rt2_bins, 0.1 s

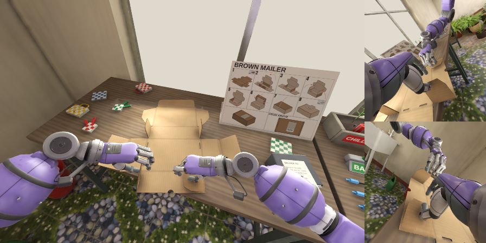R 391 -7 20, 9 45 -89, 17 87 46, 15, tips 17 26 105, 18 68 108, 6 44 74, -10 40 66. L 393 133 83, 6 -36 -93, -15 92 -36, 29, tips 16 -29 122, 21 -70 124, 4 -76 125, -12 -76 122. Base. Head -1 45. Camera 162 0 530, 71 -1 -71, -1 -100 0

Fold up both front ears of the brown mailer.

0 128 128 128 128 128 128 193 128 128 128 128 128 128 128 128 128 128 128 128 128 121 124 126 128 128 212 128 128 128 128 130 128 128 131 128 128 128 128 128 128 128 128 128
